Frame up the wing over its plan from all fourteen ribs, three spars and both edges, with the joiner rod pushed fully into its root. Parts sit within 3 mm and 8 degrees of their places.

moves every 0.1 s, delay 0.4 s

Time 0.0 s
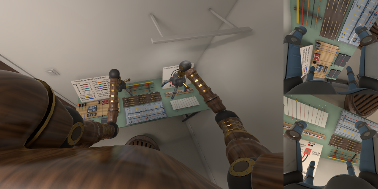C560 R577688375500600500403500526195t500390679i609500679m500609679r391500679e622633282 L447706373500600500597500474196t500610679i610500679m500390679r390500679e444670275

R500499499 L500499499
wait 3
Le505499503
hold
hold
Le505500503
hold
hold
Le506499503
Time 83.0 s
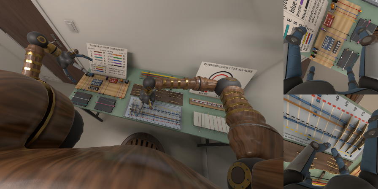C560 R511684338498600500423499563008t500486679i644500659m500514679r356500659e614600315 L378639388532594513578482441196t500610679i610500679m500390679r390500679e350613283

R530501545501536500500e498505499
R527501540501532500500e496503501
R520502528501523499500
R512501517501514499500
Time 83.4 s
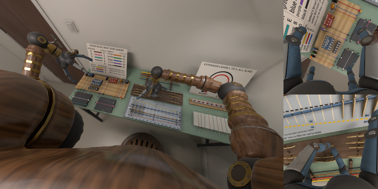C560 R526685359499600499471500596008t500486679i644500659m500514679r356500659e618604310 L378639388532594513578482441196t500610679i610500679m500390679r390500679e349613282

R506500507
R502499501501501500500
R500499499501500500500
hold
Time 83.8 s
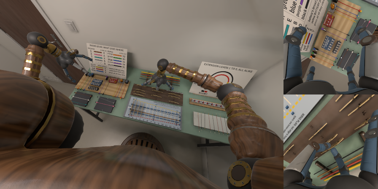C560 R537686376500600499519501598008t500486679i644500659m500514679r356500659e617605310 L378639388532594513579482441196t500610679i610500679m500390679r390500679e349613282

R501501498
R500506498
R500511499
R500512499
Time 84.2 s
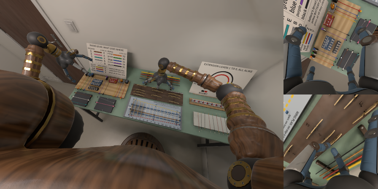C560 R539686379500600499524501597008t500486679i644500659m500514679r356500659e617606310 L378639388532594513579482441196t500610679i610500679m500390679r390500679e349613282

R500510499
R500507499
R500504499
R501502499
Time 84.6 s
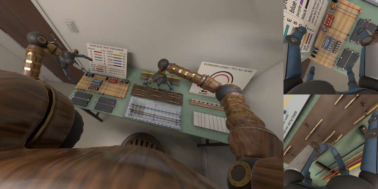C560 R539689379500600500524500597008t500486679i644500659m500514679r356500659e617607310 L378639388532594513578482441196t500610679i610500679m500390679r390500679e349613282

hold
hold
hold
Rt500505500i502500498m500495500
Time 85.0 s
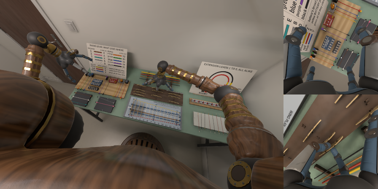C560 R538692379500600500524500597008t500486679i644500659m500514679r356500659e616609309 L378639388532594513579482441196t500610679i610500679m500390679r390500679e349613282

hold
Rt500505500m500495500
Rt500503499m500496499
Rt500503498i501500499m500495497r501500500
Ri499500501r503500502
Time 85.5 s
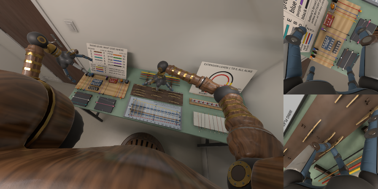C560 R539693379500600500524500597004t500489679i644500660m500513679r356500659e616609309 L378639388532594513578482441196t500610679i610500679m500390679r390500679e349613282

Rt500505498i497500502m500494497r504500503
Ri497500502r501500501
R500497499r499500499
R500493499t500504498i495500504
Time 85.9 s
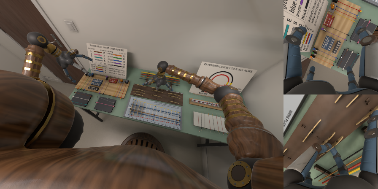C560 R539693379500600500524500597000t500491679i642500661m500510679r358500661e616609309 L378639388532594513579482441196t500610679i610500679m500390679r390500679e349613282

R501487499i493500505r499500499e501492504
R501481499e502489505
R499480495500498500500i497500502e502490504
R496485489500493500500i498500501
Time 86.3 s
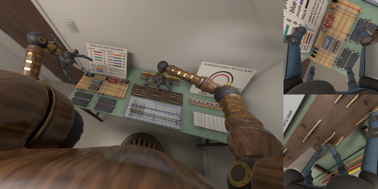C560 R538692379500600500524500597000t500492679i639500664m500510680r363500666e616609309 L378639388532594513579482441196t500610679i610500679m500390679r390500679e349613282

R491491479500485500500
R484496466500475500500
R479498456500468500500e503495501
R476499451499464500500e501493503
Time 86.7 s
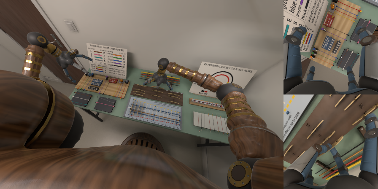C560 R538685378500600500521500598000t500492679i633500668m500510680r365500667e617605310 L378639388532594513578481441196t500610679i610500679m500390679r390500679e349613282

R475500449499461500500e498493505
R474500448499461500500e495493507
R474500447499461500500e492493509
R474500447499461500500e488493511
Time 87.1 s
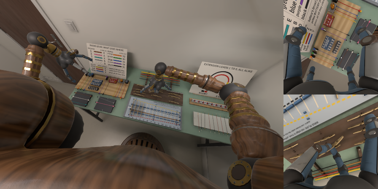C560 R530683362500600501481499598000t500492679i631500669m500510680r366500667e620604309 L378639388532594513578481441196t500610679i610500679m500390679r390500679e349613282

R476501450499463500500e486494512
R477502453499465500500e484495512
R482503462499472500500e485496511
R488502474499481500500
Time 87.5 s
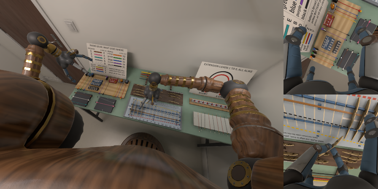C560 R518683340500600501429500570000t500492679i631500669m500510680r366500667e619600312 L378639388532594513578481441196t500610679i610500679m500390679r390500679e349613283

R494501486499490500500
hold
hold
R501499499500500501500
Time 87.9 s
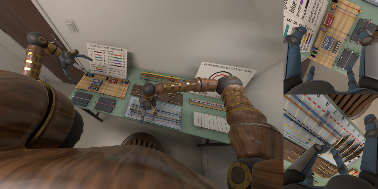C560 R510685322500600501405500530000t500492679i631500669m500510680r366500667e613598317 L378639388532594513578481441196t500610679i610500679m500390679r390500679e350613283

hold
hold
R501505499500500501500
R501511498500500502500
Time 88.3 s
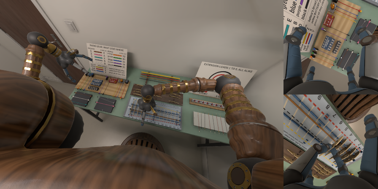C560 R508685320500600500403500524000t500492679i631500669m500510680r366500667e611598318 L378639388532594513579482441196t500610679i610500679m500390679r390500679e350613283

R501511498500500502500
R501509499
R501507499
R500505498
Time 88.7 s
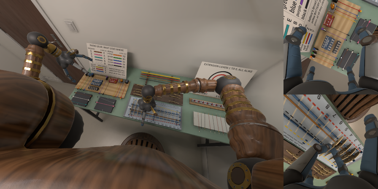C560 R508686320499600500403499524000t500492679i631500669m500510680r366500667e612598317 L378639388532594513578482441196t500610679i610500679m500390679r390500679e350613283

R500504499
R501503499
R501502499
hold
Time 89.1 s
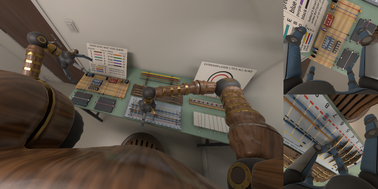C560 R508690320498600500403498524000t500492679i631500669m500510680r366500667e612601316 L378639388532594513578482441196t500610679i610500679m500390679r390500679e349613283

hold
Rt500502499m500497498r498500499
Rt500499500m500499500r499500500
Rm500501500
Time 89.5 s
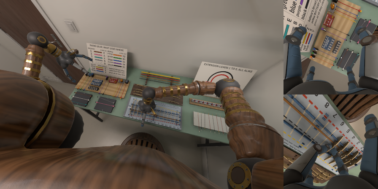C560 R508691320498600500403498524000t500492679i631500669m500510680r366500667e612602315 L378639388532594513579482441196t500610679i610500679m500390679r390500679e349613283

Rt500498500m500502500
Rt500498500m500503500
Rt500497500m500503500
Rt500496500i503500498m500503500r497500498
Ri508500494m500501499r493500494
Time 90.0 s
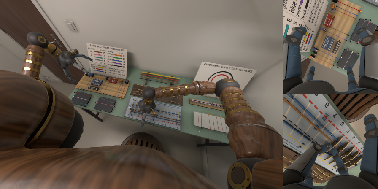C560 R508691320498600500403498524001t500490680i631500669m500511680r365500667e612602315 L378639388532594513578482441196t500610679i610500679m500390679r390500679e350613283

Ri509500493r492500494
Ri507500495m500501500
R501498499
R501495499
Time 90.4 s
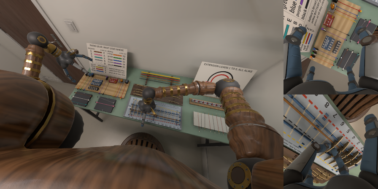C560 R508692320498600500403498524007t500487680i631500668m500514680r366500667e612602315 L378639388532594513579482441196t500610679i610500679m500390679r390500679e350613283

R501490499t500501499i502500499r498500499
R500486499i503500497r497500497
R499485501500503500500i504500497m500499500r497500497
R498489506500507500500i502500498e497495504
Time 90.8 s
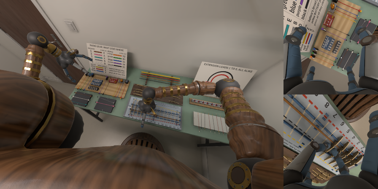C560 R508691320498600500403498524009t500486680i641500662m500514679r358500662e612602315 L378639388532594513578482441196t500610679i610500679m500390679r390500679e350613283

R496494515500515500500i505500496r495500496
R492497526500525500500
R489499534500532500500i503500497
R488500539500536499500i501500499e480513504
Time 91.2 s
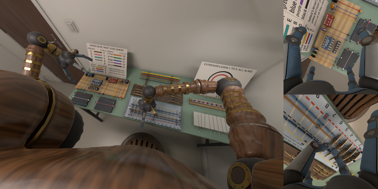C560 R508686320498600500403498526008t500487679i642500661m500514679r358500661e613600316 L378639388532594513578482441196t500610679i610500679m500390679r390500679e349613283

R487500540500538499500e478512505
R487499541500539500500e477512504
R487499541501539500500e476511504
R488500541501539500500e474509506
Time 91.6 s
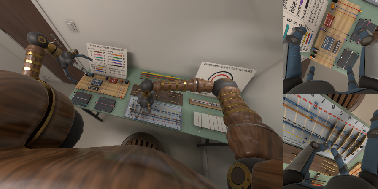C560 R505685331498600500418498557007t500487679i646500658m500513679r354500658e609603316 L378639388532594513579482441196t500610679i610500679m500390679r390500679e349613283

R488501539501537500500e473508506
R489502537501534500500e473506506
R491502529501528500500
R494501519501519500500
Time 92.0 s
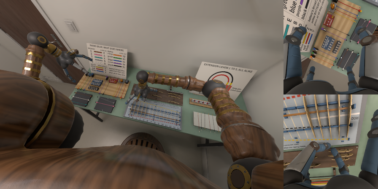C560 R499685350499600499464500593007t500487679i646500657m500513679r354500657e599608318 L378639388532594513579482441196t500610679i610500679m500390679r390500679e350613282

R497500510502510500500
hold
hold
hold
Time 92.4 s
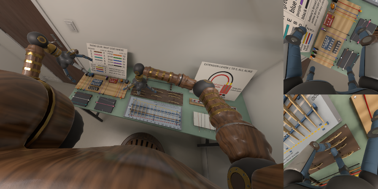C560 R494686366500600498515502599007t500487679i646500657m500513679r354500657e589611320 L378639388532594513579482441196t500610679i610500679m500390679r390500679e350613282

R500505499
R500512499
R500513498
R500510498
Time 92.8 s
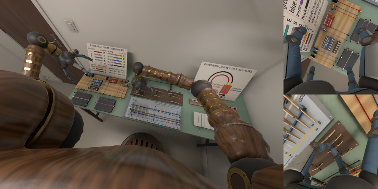C560 R493686369500600500524500597007t500487679i646500657m500513679r354500657e587611321 L378639388532594513579482441196t500610679i610500679m500390679r390500679e350613282

R500506499
R501504499
R501502499
hold
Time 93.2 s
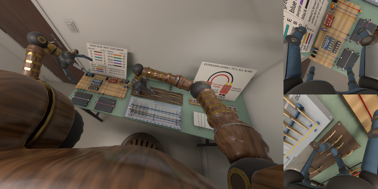C560 R493690369500600500524500597007t500487679i646500657m500513679r354500657e586613320 L378639388532594513578481441196t500610679i610500679m500390679r390500679e350613282

hold
Rt500502500m500497500
Rt500504500m500495500
Rt500504500m500495500
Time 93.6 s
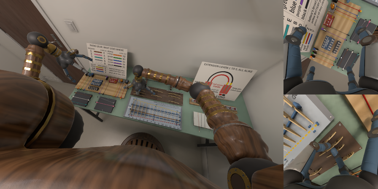C560 R493693369500600500524500597007t500487679i646500657m500513679r354500657e586615319 L378639388532594513579482441196t500610679i610500679m500390679r390500679e350613282

Rt500504500m500494499
Rt500501500m500497499r501500500
Rt500503498i496500503m500494496r504500503
Ri494500505m500495496r507500506
Rt500505498i492500506m500494497
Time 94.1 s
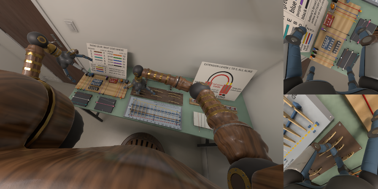C560 R493693369500600500524500597001t500490679i646500657m500510680r354500657e586615319 L378639388532594513578482441196t500610679i610500679m500390679r390500679e350613282

Ri492500506r506500505
R501495498i493500505r507500505e499495503
R501490498i495500504m500493497r506500504
R501483499i496500503r505500504
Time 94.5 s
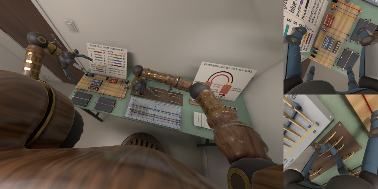C560 R493693369500600500524500597000t500490679i642500661m500509679r358500661e586615319 L378639388532594513578482441196t500610679i610500679m500390679r390500679e350613282

R501479498
R503482494500496500500
R506487487500490500500
R512493476500480500500e516494499
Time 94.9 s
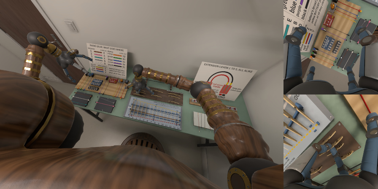C560 R493690368500600500524500597000t500491679i634500667m500509680r365500666e586613320 L378639388532594513578482441196t500610679i610500679m500390679r390500679e350613282

R516497467500471500500e523493496
R519500460499465500500e526494494
R520500457499462500500e527493493
R521500456499461499500e526490494
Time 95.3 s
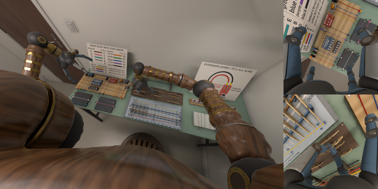C560 R495683365500600501513499599000t500491679i632500668m500509680r367500668e589611320 L378639388532594513578481441196t500610679i610500679m500390679r390500679e350613282

R521500455499461499500e525487495
R521501455499461499500e524487495
R520501456499461500500e522486495
R519502458499464500500e519485496
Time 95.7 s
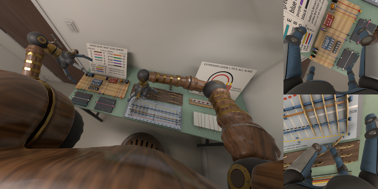C560 R503683348499600501460499592000t500491679i632500668m500509680r367500668e602608317 L378639388532594513578481441196t500610679i610500679m500390679r390500679e350613282

R518503462499468499500
R513503473499476499500
R508502483499485500500
R504501491499493500500
